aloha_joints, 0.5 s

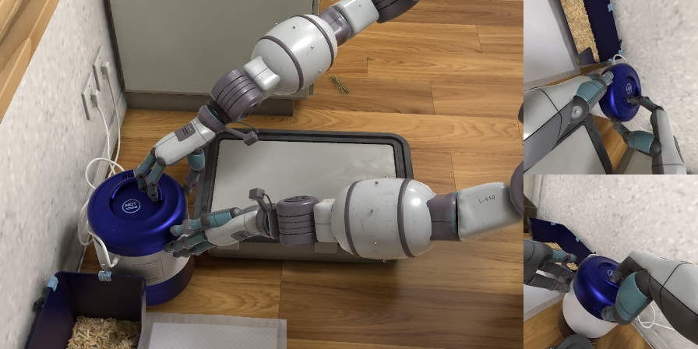R joints 52 46 -9 86 22 -36 35, 836 -580 250, 27 -3 -96, 91 -30 27, 54, tips 18 20 153, 27 92 155, 4 97 153. L joints 96 -15 -86 37 -72 13 -118, 802 -508 266, -19 -98 -10, -74 8 66, 38, tips 72 -128 91, 39 -181 114, -1 -191 124. Torso joints 26. Camera 1369 351 1396, -45 -53 -72, -76 65 -1
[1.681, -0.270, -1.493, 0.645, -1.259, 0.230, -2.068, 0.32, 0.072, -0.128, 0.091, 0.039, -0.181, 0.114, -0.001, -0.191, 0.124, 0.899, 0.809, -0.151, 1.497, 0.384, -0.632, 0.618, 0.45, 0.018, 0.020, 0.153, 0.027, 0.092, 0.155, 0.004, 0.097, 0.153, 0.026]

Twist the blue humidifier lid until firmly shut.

[1.637, -0.318, -1.337, 0.564, -1.120, 0.369, -2.298, 0.20, 0.072, -0.128, 0.091, 0.037, -0.173, 0.125, 0.005, -0.175, 0.140, 0.916, 0.777, -0.160, 1.486, 0.383, -0.654, 0.638, 0.33, 0.025, 0.064, 0.141, 0.029, 0.062, 0.146, 0.006, 0.080, 0.151, 0.026]
